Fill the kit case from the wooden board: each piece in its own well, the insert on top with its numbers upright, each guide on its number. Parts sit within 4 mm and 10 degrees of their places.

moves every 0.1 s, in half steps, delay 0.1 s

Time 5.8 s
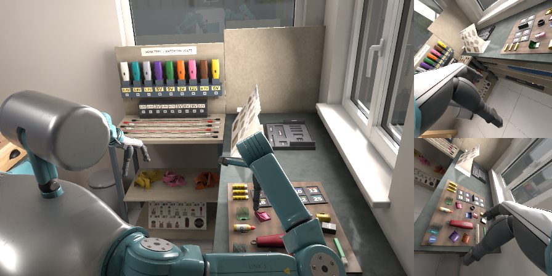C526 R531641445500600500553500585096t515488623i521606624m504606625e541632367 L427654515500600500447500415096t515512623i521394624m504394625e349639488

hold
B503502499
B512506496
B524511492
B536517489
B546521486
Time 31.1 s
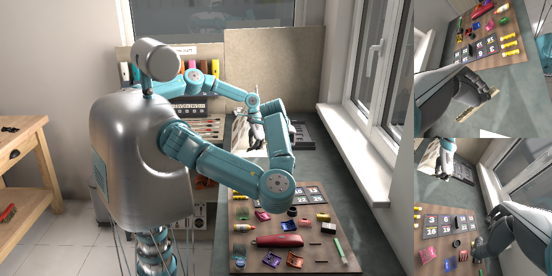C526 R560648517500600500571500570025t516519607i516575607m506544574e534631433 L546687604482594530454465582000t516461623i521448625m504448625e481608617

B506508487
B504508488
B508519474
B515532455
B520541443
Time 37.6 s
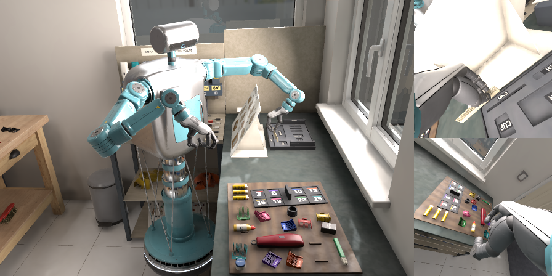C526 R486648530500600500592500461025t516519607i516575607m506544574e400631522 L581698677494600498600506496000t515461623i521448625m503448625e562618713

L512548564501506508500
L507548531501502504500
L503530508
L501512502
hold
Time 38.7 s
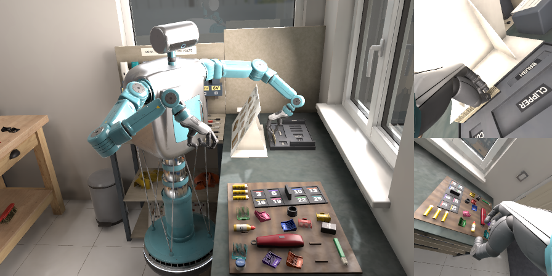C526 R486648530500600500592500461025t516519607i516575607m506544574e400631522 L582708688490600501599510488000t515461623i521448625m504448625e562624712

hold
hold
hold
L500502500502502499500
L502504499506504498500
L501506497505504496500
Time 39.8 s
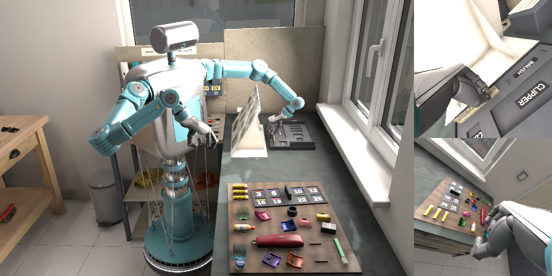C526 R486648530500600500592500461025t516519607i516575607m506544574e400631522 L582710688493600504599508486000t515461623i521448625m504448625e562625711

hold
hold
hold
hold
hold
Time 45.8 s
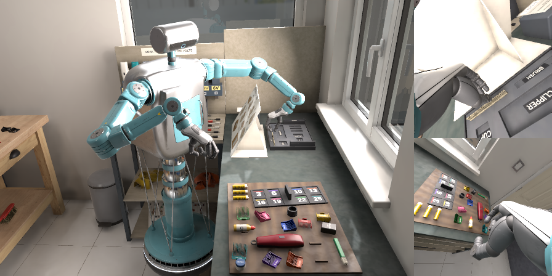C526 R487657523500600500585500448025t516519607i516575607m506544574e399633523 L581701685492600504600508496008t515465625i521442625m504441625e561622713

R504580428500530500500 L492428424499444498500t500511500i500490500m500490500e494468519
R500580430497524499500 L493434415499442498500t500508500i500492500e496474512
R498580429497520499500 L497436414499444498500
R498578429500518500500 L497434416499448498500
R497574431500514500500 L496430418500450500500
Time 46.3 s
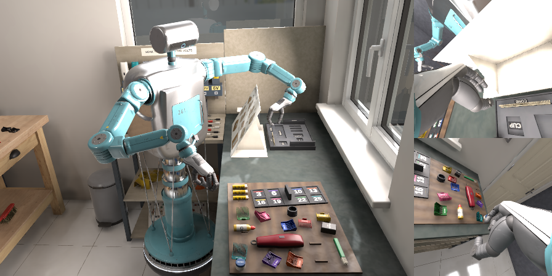C526 R488678504500600500571500430025t516519607i516575607m506544574e397639526 L580682664494600500591506542029t515475625i521431625m504431625e560615718

R497560446497508499500 L495426421499454498500
R497542461497504499500 L489424423499456498500
R497522480 L482424426499458498500e497468503
L477424430499458498500e498464501
L467424433499458498500
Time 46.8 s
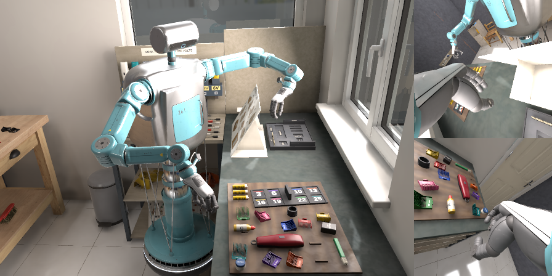C526 R487690493500600500567500426025t516519607i516575607m506544574e399644527 L577661641496600498564504577030t515475625i521431625m504431625e560606718

L457424439499458498500
L442426446502458499500
L433430454502458499500
L421438464502460499500
L413444472500462500500e484456510
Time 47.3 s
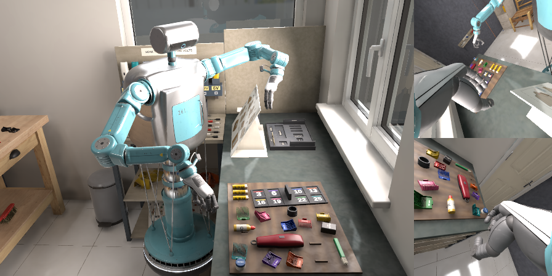C526 R487689493500600500567500426025t516519607i516575607m506544574e399644527 L563643629499600499535502594030t515475625i521431625m504431625e558600720

L407452483500464500500e484456508
L407460489502468499500
L422474496503474501500
L444484499501482502500
R502500499 L470492500
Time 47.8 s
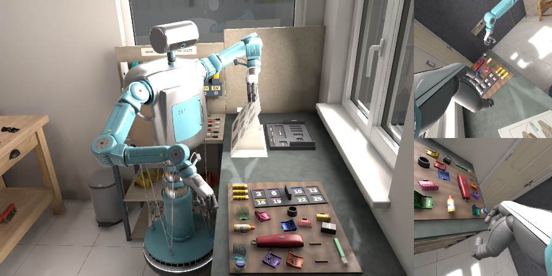C526 R487689493500600500567500426025t516519607i516575607m506544574e399644527 L540633625501600500506500600030t515475625i521431625m504431625e554588720

hold
hold
hold
B501496504
L501500502500498500500 B503484514
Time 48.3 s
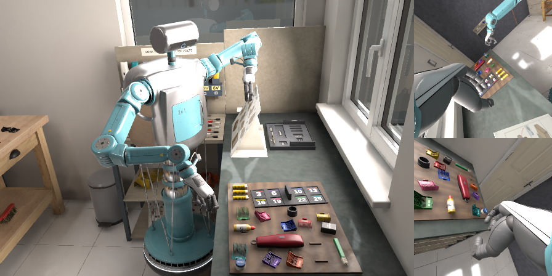C526 R488689493500600500567500426025t516519607i516575607m506544574e399644526 L539633625500600500505500600030t515475625i521431625m504431625e553588720

L499500498 B507468527
B510457537
B511453540
B509458537
B507470527
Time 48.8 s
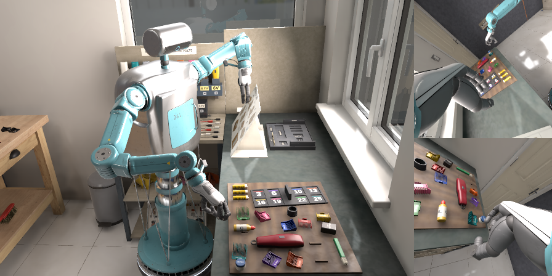C526 R498690480500600500576500435025t516519607i516575607m506544574e406644502 L533633617500600500492500600030t515475625i521431625m504431625e535588714

B503486513
B501490509
B501479517
B502464530
B503453537
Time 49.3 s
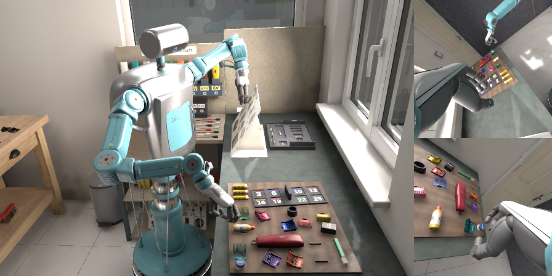C526 R505689475500600499581500441025t516519607i516575607m506544574e411644489 L529633615500600499484501599030t515475625i521431625m504431625e524588710

B503451539
B502458534
B501472523
hold
hold
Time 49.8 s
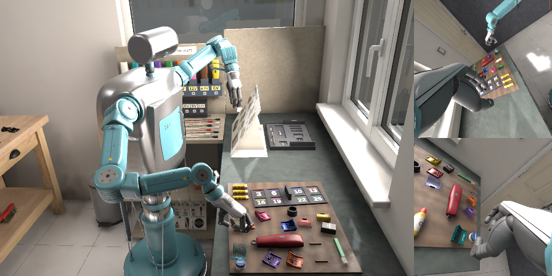C526 R512690465500600500586500449025t516519607i516575607m506544574e417644472 L521632607500600500475500597030t515475625i521431625m504431625e508588703

hold
hold
hold
hold
hold
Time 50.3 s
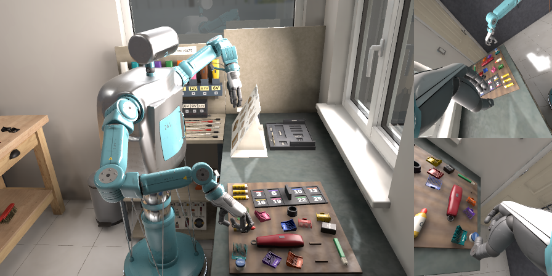C526 R512689466500600500586500449025t516519607i516575607m506544574e417644472 L522632608500600500475500597030t515475625i521431625m504431625e508588703

hold
hold
Ri500500501
Rt500498505i500504507m500500506
Rt501490513i500514515m499505524
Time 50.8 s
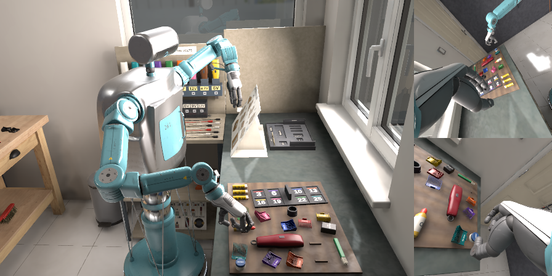C526 R512689466500600500586500449026t516518608i516576610m506543575e417644472 L522633608500600500475500597030t515475625i521431625m504431625e508588703

Rt500479516i502524515m498528544
Rt499473511i504522509m497551543
Rt500479504i505512503m496555526
Rt499490500m501532507
Rt499497499i501503499m501517499
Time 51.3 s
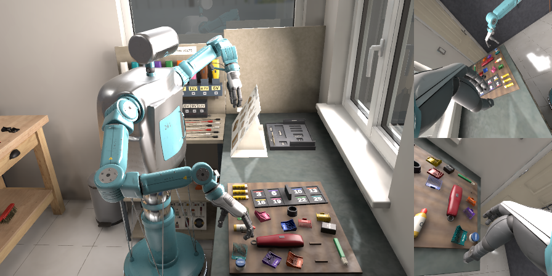C526 R512689466500600500586500449096t516489623i521603625m502599626e417644472 L522633608500600500475500597030t515475625i521431625m504431625e508588703

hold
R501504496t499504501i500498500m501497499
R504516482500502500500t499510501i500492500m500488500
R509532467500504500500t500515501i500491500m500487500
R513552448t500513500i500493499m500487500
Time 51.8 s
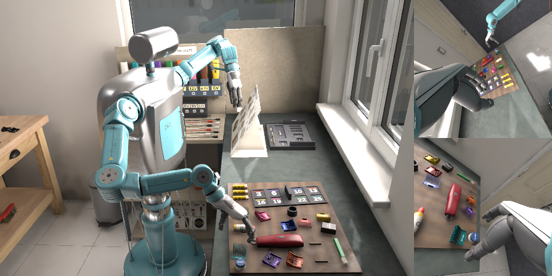C526 R513693463500600500585500448081t515498625i521594626m504594625e418645472 L522632608500600500475500597030t515475625i521431625m504431625e508588703

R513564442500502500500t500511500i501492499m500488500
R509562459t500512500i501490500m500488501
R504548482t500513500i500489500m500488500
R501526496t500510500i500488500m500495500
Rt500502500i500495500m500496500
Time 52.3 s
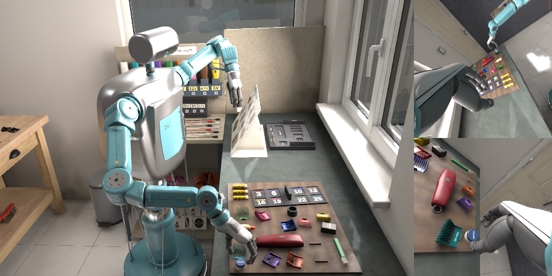C526 R515706454500600500585500447047t515517625i521579626m504577625e422650475 L522633608500600500475500597030t515475625i521431625m504431625e508588703

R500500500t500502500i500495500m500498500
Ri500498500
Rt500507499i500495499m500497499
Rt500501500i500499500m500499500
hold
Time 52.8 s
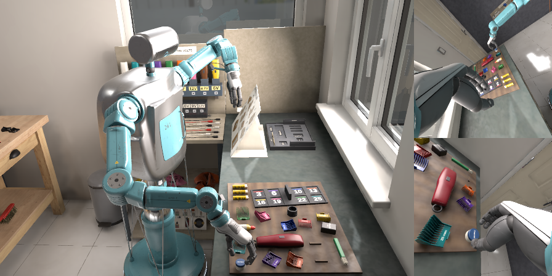C526 R515706454500600500585500447040t515519624i521574625m504574625e421650475 L522633608500600500475500597030t515475625i521431625m504431625e508588703

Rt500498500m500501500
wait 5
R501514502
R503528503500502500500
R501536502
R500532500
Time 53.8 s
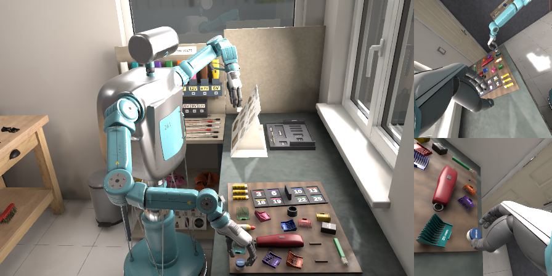C526 R515709454500600500585500447041t515519624i521575626m504574625e422652476 L522633608500600500475500597030t515475625i521431625m504431625e508588703

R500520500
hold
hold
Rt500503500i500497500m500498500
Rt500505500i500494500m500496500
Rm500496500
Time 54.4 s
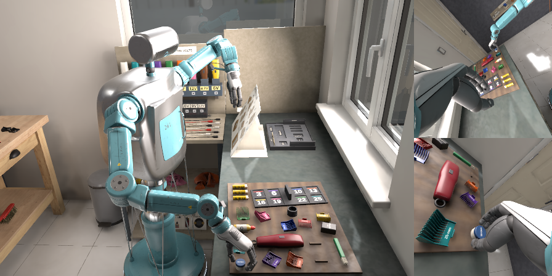C526 R515713454500600500585500447038t515520624i521573626m504573625e423653477 L522633608500600500475500597030t515475625i521431625m504431625e508588703

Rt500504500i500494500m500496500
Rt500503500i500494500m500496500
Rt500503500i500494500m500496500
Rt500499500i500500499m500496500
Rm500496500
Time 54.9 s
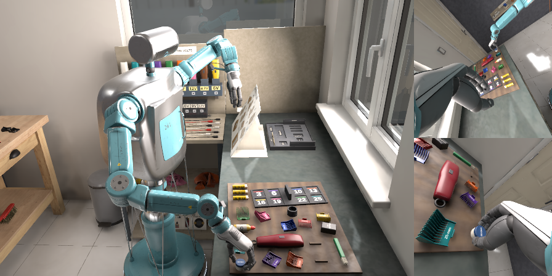C526 R515713454500600500585500447028t515524624i521566626m504568625e423653477 L522633608500600500475500597030t515475625i521431625m504431625e508588703

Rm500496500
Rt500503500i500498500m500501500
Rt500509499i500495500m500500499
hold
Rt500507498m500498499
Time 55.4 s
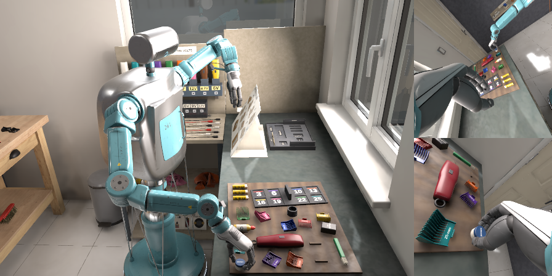C526 R515713454500600500585500447026t515525624i521566625m504566625e423653477 L522633608500600500475500597030t515475625i521431625m504431625e508588703

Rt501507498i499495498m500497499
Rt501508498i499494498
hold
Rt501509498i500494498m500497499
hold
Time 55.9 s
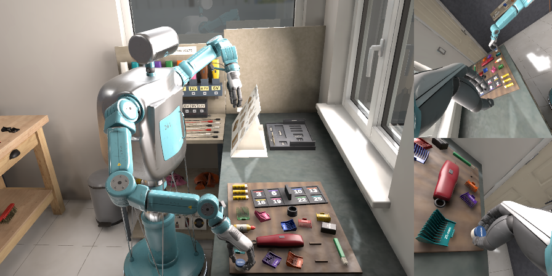C526 R515713454500600500585500447026t515525624i521565625m504566625e423653477 L522633608500600500475500597030t515475625i521431625m504431625e508588703

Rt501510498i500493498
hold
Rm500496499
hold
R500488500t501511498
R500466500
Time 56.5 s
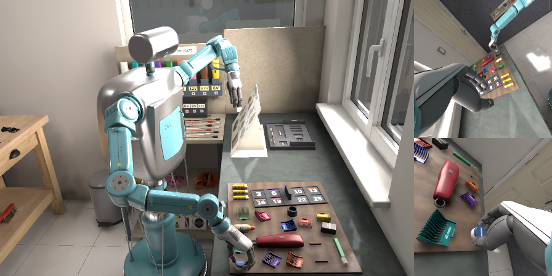C526 R515713454500600500585500447025t515525624i521565625m504565625e423653477 L522633608500600500475500597030t515475625i521431625m504431625e508588703

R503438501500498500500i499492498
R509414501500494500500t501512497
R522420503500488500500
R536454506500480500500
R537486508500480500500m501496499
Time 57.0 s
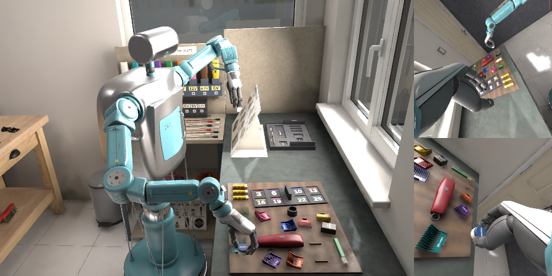C526 R519695455501600500589499454025t515525624i521565625m504565625e425647474 L522632608500600500475500597030t515475625i521431625m504431625e508588703

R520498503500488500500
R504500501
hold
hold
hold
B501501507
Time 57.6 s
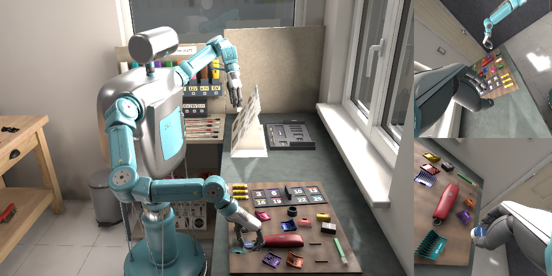C526 R522695456500600500591500459025t515525624i521565625m504565625e427647475 L522633608500600500475500597030t515475625i521431625m504431625e508588703

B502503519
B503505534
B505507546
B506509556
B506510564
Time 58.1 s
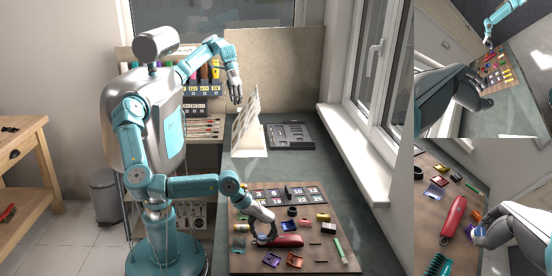C526 R540695470501600500595499469025t515525624i521565625m504565625e448647479 L523632621500600500464500593030t515475625i521431625m504431625e496588716

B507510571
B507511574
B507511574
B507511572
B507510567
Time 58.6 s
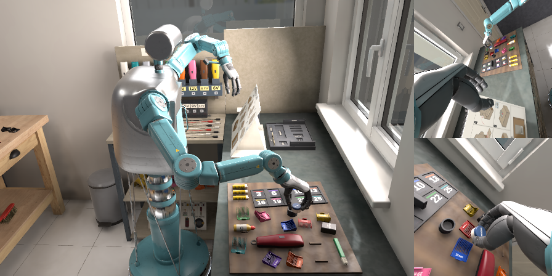C526 R577695511500600500600500496025t515525624i521565625m504565625e486647495 L520633652500600500440500580030t515475625i521431625m504431625e468588737

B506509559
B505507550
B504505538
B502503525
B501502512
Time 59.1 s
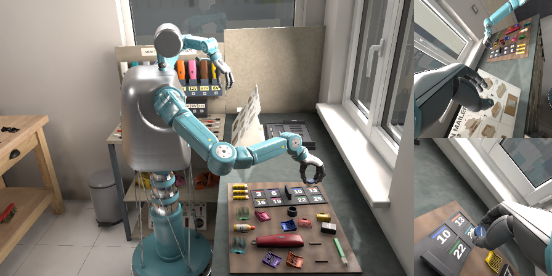C526 R595695544500600500599500514025t515525624i521565625m504565625e505647509 L513633672500600500427500568030t515475625i521431625m504431625e450588745

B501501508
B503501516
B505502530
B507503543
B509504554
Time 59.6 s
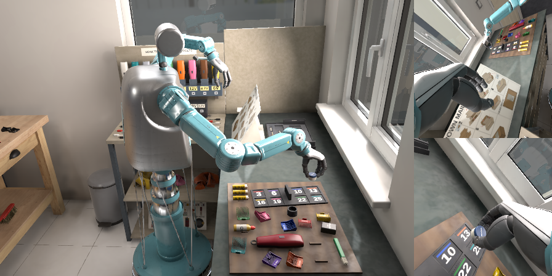C526 R602695559500600500597500523025t515525624i521565625m504565625e517647519 L509632680500600500421500561030t515475625i521431625m504431625e438588748

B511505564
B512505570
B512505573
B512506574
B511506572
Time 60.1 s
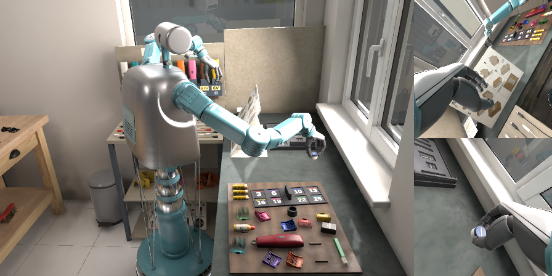C526 R614695603500600500590500544025t515525624i521565625m504565625e539647542 L497633700500600500409500542030t515475625i521431625m504431625e415588750

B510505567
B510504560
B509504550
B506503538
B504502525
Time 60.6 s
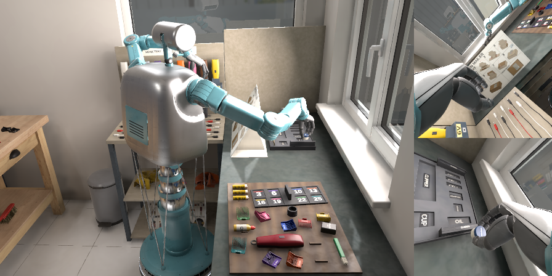C526 R616695655500600500576500565025t515525624i521565625m504565625e559647578 L478633719500600500402500518030t515475625i521431625m504431625e384588745

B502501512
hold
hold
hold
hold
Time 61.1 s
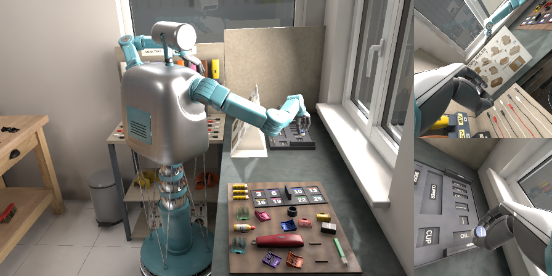C526 R615695661500600500574500568025t515525624i521565625m504565625e560647581 L475633720500600500401500515030t515475625i521431625m504431625e382588745

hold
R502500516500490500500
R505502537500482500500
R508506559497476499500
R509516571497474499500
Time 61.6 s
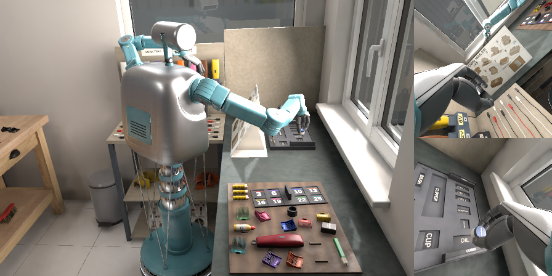C526 R616696666500600500568500574025t515525624i521565625m504565625e561647585 L475632720500600500401500515030t515475625i521431625m504431625e382588745

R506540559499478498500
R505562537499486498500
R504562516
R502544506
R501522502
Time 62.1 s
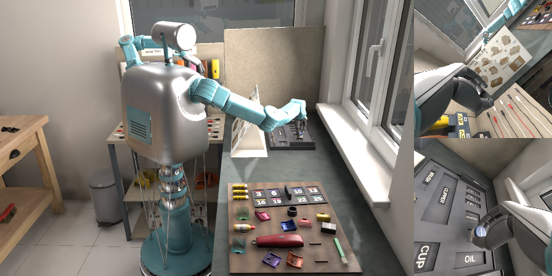C526 R617707677501600499557500582025t515525624i521565625m504565625e560651600 L475633721500600500401500515030t515475625i521431625m504431625e382588745

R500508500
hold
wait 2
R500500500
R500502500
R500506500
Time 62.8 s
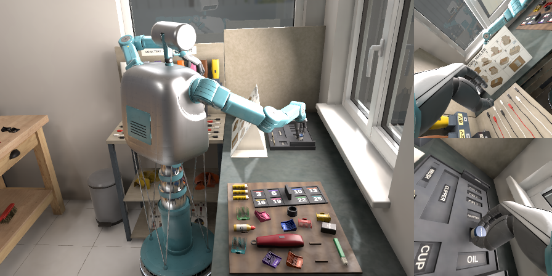C526 R617709677501600499557500582025t515525624i521565625m504565625e559652601 L475633721500600500401500515030t515475625i521431625m504431625e382588745

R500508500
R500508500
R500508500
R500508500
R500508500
